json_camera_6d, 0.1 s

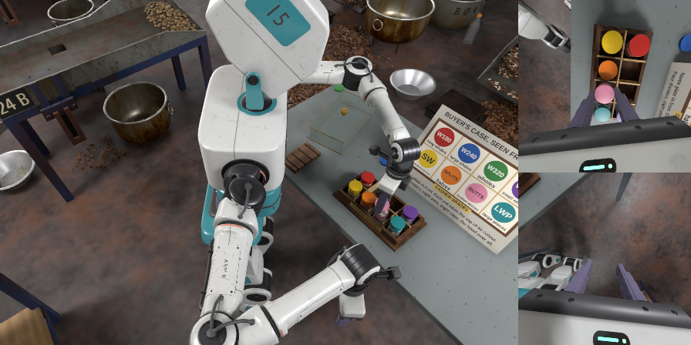R 201 338 913, 3 62 78, -6 78 -62, 57. L 401 101 1193, 2 62 79, 61 -63 48, 45. Base. Camera 1109, -3 -62 -78
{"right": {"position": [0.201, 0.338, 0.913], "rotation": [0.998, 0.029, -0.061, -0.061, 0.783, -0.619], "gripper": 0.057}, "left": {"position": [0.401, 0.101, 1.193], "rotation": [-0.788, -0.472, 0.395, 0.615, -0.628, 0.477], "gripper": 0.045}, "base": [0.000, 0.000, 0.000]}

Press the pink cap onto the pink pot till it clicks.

{"right": {"position": [0.202, 0.338, 0.913], "rotation": [0.998, 0.029, -0.061, -0.060, 0.784, -0.618], "gripper": 0.057}, "left": {"position": [0.408, 0.113, 1.201], "rotation": [-0.788, -0.468, 0.399, 0.615, -0.629, 0.476], "gripper": 0.036}, "base": [0.000, 0.000, 0.000]}
